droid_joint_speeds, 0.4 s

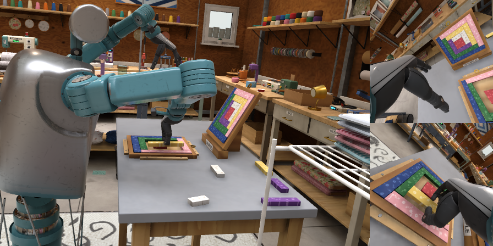R joints 125 41 -118 122 93 -33 6, 444 -63 37, -3 1 -100, 30 96 0, 12, tips 17 28 107, 17 64 108, 7 44 63. L joints 138 33 -80 103 88 -98 70, 511 114 312, 0 0 -100, -100 0 0, 96, tips 15 12 123, 21 -106 124, 4 -106 125. Torso joints 176. Base. Camera -106 -1160 411, 48 85 -23, 87 -48 8

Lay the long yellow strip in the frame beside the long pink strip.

[-0.08, 0.02, 0.03, -0.06, 0.12, 0.01, -0.17, 1.00, 0.000, 0.000, 0.000, 0.000, 0.000, 0.000, 0.000, 0.000, 0.000, 0.00, 0.00, 0.00, 0.00, 0.00, 0.00, 0.00, 0.00, 0.000, 0.000, 0.000, 0.000, 0.000, 0.000, 0.000, 0.000, 0.000, 0.000, 0.000, 0.000, 0.000]
